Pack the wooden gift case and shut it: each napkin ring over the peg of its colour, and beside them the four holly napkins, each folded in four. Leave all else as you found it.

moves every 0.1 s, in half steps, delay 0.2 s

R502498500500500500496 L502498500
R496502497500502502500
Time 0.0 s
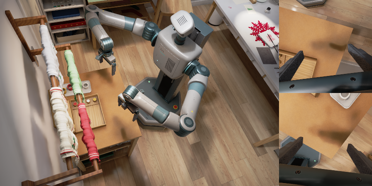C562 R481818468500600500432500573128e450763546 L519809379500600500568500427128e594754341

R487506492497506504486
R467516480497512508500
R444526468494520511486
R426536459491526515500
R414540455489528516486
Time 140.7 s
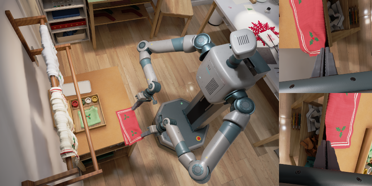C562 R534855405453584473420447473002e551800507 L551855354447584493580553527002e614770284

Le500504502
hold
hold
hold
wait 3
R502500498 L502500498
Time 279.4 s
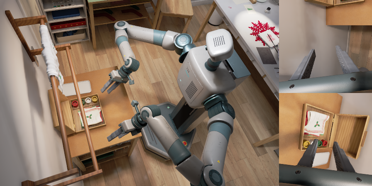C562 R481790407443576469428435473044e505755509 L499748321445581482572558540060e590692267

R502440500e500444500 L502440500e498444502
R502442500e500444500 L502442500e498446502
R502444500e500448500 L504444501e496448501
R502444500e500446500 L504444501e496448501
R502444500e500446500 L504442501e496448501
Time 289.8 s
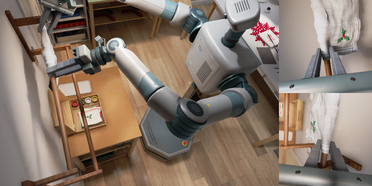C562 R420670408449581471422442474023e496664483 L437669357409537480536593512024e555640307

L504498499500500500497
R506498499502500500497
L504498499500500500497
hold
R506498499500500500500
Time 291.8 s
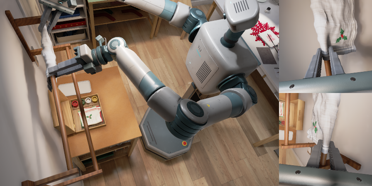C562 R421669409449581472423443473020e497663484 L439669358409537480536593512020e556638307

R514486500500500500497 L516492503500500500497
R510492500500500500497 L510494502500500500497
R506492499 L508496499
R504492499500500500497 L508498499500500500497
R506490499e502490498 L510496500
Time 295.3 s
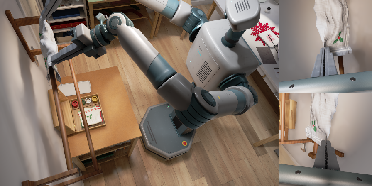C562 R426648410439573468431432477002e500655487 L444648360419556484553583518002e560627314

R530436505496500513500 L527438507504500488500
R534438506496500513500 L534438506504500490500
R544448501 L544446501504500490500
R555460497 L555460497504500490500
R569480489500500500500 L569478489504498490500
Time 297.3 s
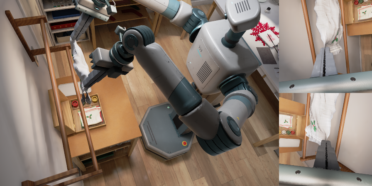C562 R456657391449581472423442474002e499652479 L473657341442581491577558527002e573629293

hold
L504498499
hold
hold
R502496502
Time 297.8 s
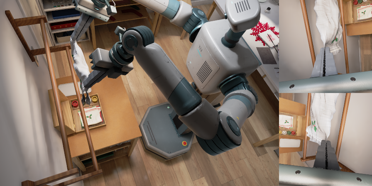C562 R456657391449581472422443474002e499652479 L473657341443581491577557527002e573629293

hold
hold
hold
hold
hold
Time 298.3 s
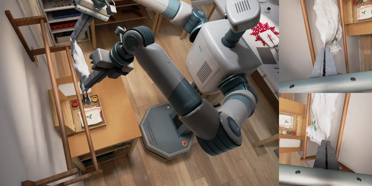C562 R456657392449581472422442474002e500652479 L473657341443581491577557527002e573629293

B498500500
B488500500
B473500500
B458500500
B449500500
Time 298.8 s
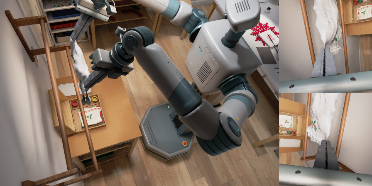C562 R457658392450582472422443474002e505651481 L474658341443582492578557527002e578629295

B444500499
B444500499
B451500500
B463500500
B478500500
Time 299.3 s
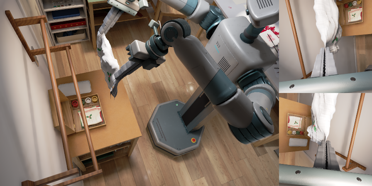C562 R490656404449581471423442474002e531652491 L508656353442581491577558526002e605629304

hold
hold
hold
hold
hold
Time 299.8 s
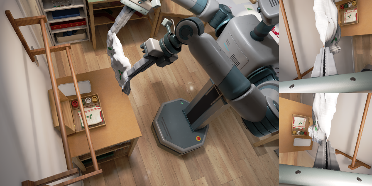C562 R491658404449582472422443474002e536652492 L509658354443582492578557527002e609629306

hold
hold
hold
hold
hold
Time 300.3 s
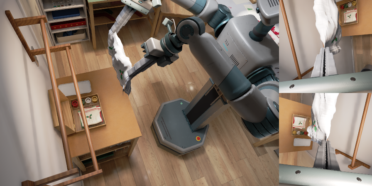C562 R494657405449581472423442474002e537652492 L512657354442581491577558526002e610629306

hold
hold
hold
R506496501
R502502500 L502502500
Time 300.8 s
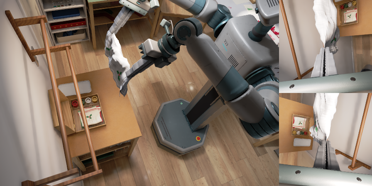C562 R493657405449581472422442474002e537652492 L510657354443581492577557527002e610629306

R500510498e499512496 L500510500e493514503
R500520498e499522496 L500520500e493524503
R502530500e499534496 L502530500e495536503
R504540501e499546496 L504540501e495548503
R506552501e499556496 L504552501e494558501
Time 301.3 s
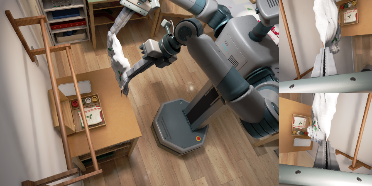C562 R492660405449581472422443474002e537654492 L510660354443581492577557527002e610631306

R506562501e496564497 L504564499e494564499
R504564501e496566497 L504564499e494564499
R502562500e496564497 L502564498e494564499
R502554500e499558496 L502554500e494560501
R504552501e499556496 L504552501e493558503
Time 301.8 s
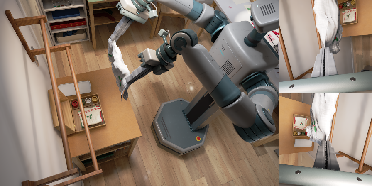C562 R492673405449581472423442474002e536667493 L510673354443581491577557526002e610643306

R504552501e499556496 L506550501e495558503
R504554501e499558496 L506554501e495560503
R504554501e499560496 L504554501e493560503
R504552501e499558496 L502552500e493558503
R504552501e499556496 L502552500e493558503
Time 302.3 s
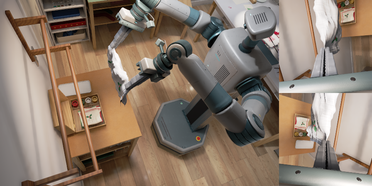C562 R493683405449581472422442474002e536678493 L510683354443581491577557526002e610655306

R504552501e499556496 L502554500e493558503
R504552501e499556496 L504554501e496558501
R504552501e499556496 L504552501e496558501
R502550500e499556496 L504550501e495558503
R502552500e499556494 L504550501e495558503
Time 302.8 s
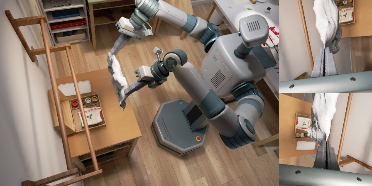C562 R493695405449581472422442474002e536690493 L510695354443581491577557526002e610666306

R502552498e499558494 L504552501e493560503
R504552499e499558496 L504552501e495558503
R504552501e499558496 L502554500e493560503
R504548501e499554496 L502548500e495556503
R504540501e501548494 L502540500e495552505
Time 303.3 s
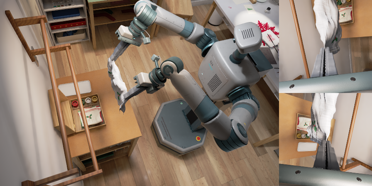C562 R492706405449581472422442474002e536701493 L510706354443581491577557527002e610678306

R502528500e501536492 L504528501e497540506
R504516501 L504516501
hold
hold
hold
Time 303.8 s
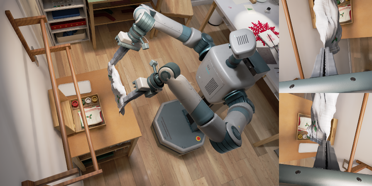C562 R492713405449581472422443474002e537708492 L510713354443581492577557527002e610685306

hold
hold
hold
hold
hold
hold
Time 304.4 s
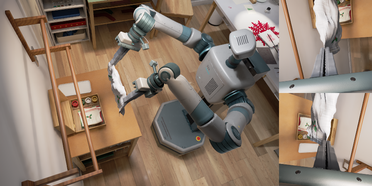C562 R493714405449581472422442474002e537708492 L510714354443581492577557527002e610685306

R502508498 L504508499
R501522496 L503522496
R501546492 L501546492
R500570490500500498500 L500570488500500498500
R500594486 L498594486
R499610484 L499610484
R499618482500500498500 L499618484502500498500
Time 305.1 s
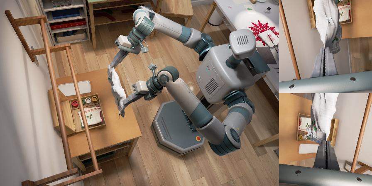C562 R492722404449581472422443474002e535714493 L510722353443582491578557527002e609690302

R501622482 L501620484
R501620482501498496500 L501620482503500496500
R501620482 L501620484e490560474
R499620484 L499620484
R499622484500500498500e494566499 L499622484500500498500
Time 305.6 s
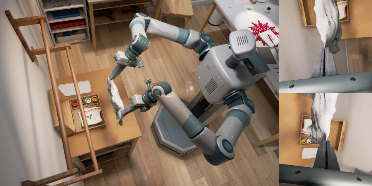C562 R491749399451583472421444473002e532730495 L509749349444583492579556527002e608703295

R499622484502500498500 L499622484
R499622482 L499622482500500498500
R501620480500500498500 L499620482500500498500
R501620482500500498500 L499620482e490566486
R499620482 L499620484500500498500e489564490
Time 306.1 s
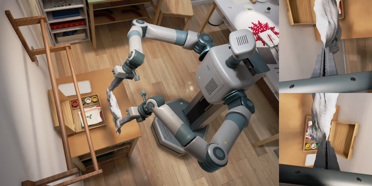C562 R490773396452583473421445473002e531744495 L508773345445583492579555527002e606716291

R499620484500500498500 L501620484
R499618484 L501620484500500498500
R500616486500500498500 L500616486
R502606488 L502608488
R505598493 L503596492
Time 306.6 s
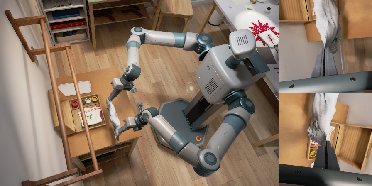C562 R490799392453584473420447473002e532758493 L508799342446584492580553527002e604730288

R507586497 L505584497e494552501
R508576501 L508576499e493544503
R512566504 L513568504
R517560507 L517560507
R525552508 L525550508
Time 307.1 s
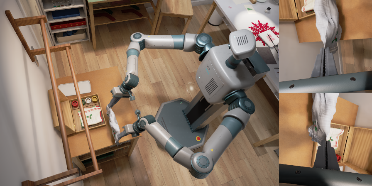C562 R491819391454584473420447473002e534768493 L508820340447584492580553527002e604741288

R531544511 L531544511
R537538512 L537538512
R538534512 L538536512500500498500
R540534515e506518511 L538534512
R540534515 L540534515
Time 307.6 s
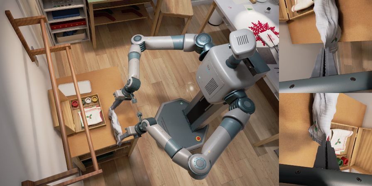C562 R496829393453584473420447473002e536775496 L513829342446584492580553527002e605747287

R538534514 L540534515e505520497
R540534513 L540532515
R540532513 L540532515
R540530513 L540532515
R540530515 L540532515
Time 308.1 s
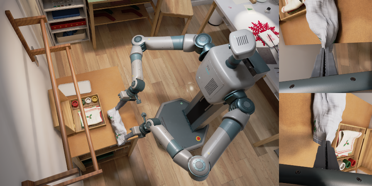C562 R505837396453584473420447473002e538779499 L522837345447584493580553527002e606752286

R542532515 L542530513
R542530515 L542530515
R542530515 L542530515
R542530513 L542530515
R542530513 L542530515
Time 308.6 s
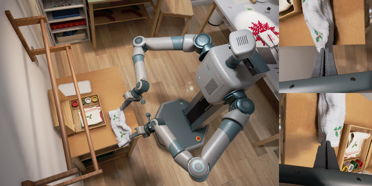C562 R513844399453584473420447473002e540784502 L530844348447584492580553527002e608758285

R542530513 L542528515e509524497
R542528515 L542528515e506524501
R542526515 L542526515e506522501
R544524515 L542524515e508526499
R544520515 L544520513e508522499
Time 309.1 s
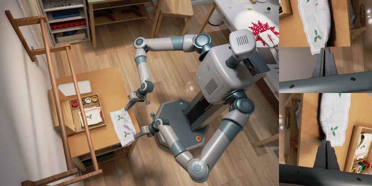C562 R521849401454584473420447473002e543789504 L538849351447584493580553527002e610763285

R544516515 L544516515e506518499
R542514515 L542514515
R542514515 L542516515
R540514515 L538514512
R537510512 L537512512
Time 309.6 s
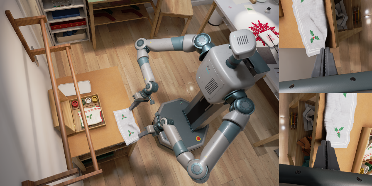C562 R530854404453584473420447473002e546793506 L548854354447584493580553528002e612767285

R529508509 L529508509
R521506508 L519506507
L510502504
hold
hold
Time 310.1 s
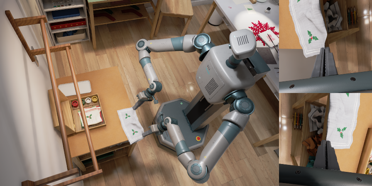C562 R535856406453584473420447473002e548796507 L553856356447585493580553528002e613771285

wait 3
R500498500 L502498502
hold
L500498502
hold
hold
R502498500500500500528 L502498502500500500528
hold
hold
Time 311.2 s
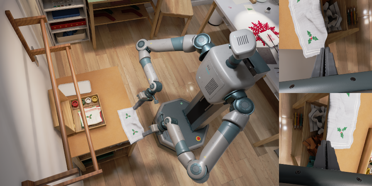C562 R535856406454584473420447473016e548796507 L553856356447585493580553527007e613771285

hold
R502496502 L504496501
R506492503 L506490501
R509484506 L512480502
R515474509 L520468503
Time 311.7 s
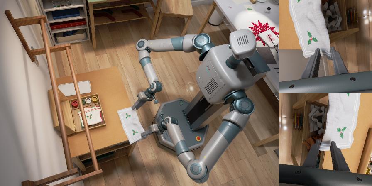C562 R536856407454584473420447473030e547795507 L553856356447585493580553527030e613771285

R518466511500500500503 L528460505500500500503
R522462514e489482502 L530454503e504474488
R522462512500500502504 L528456501504496499500e506472487
R520468511499498504500 L525460498509492497500
R517476507499498506500 L518468491515486494504
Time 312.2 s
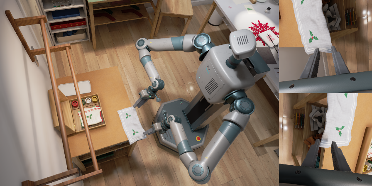C562 R539850409453584473420447473035e546793508 L558848357447585493580552528033e614767283

R515484505499498508500 L509476485522482491500
R514490502498498510505 L503482480527476486503
R512494500498498512500 L500486476531474485500
R512496502500498514500 L498488475531472485500
R512498502500498514500 L496488475533472485500
